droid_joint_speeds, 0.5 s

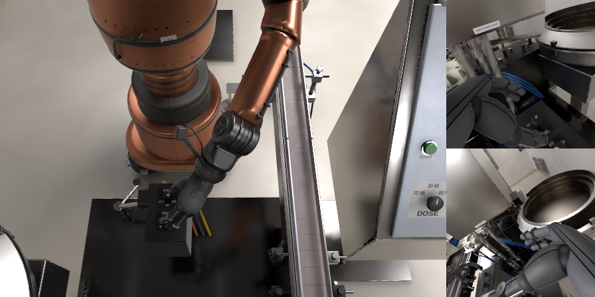R joints 31 15 -13 130 -86 -54 117, 430 -279 1288, 37 90 -24, 86 -43 -28, 81, tips 13 -10 103, 18 89 104, 3 90 105, -11 90 102. L joints 32 84 50 60 -41 22 -3, 673 87 1060, -5 -58 -81, -99 16 -5, 61, tips 12 -3 105, 20 -76 105, 6 -76 106, -9 -34 55. Torso joints 360. Camera 934 195 1842, -45 1 -89, 1 100 0

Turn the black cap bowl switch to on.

[0.00, 0.00, 0.00, 0.00, 0.00, 0.00, 0.00, 0.00, 0.000, 0.000, 0.000, 0.000, 0.000, 0.000, 0.000, 0.000, 0.000, 0.000, 0.000, 0.000, 0.28, -0.54, -0.10, 0.63, 0.07, -0.20, 0.26, 0.25, 0.000, 0.000, 0.000, 0.000, 0.000, 0.000, 0.000, 0.000, 0.000, 0.000, 0.000, 0.000, 0.000]
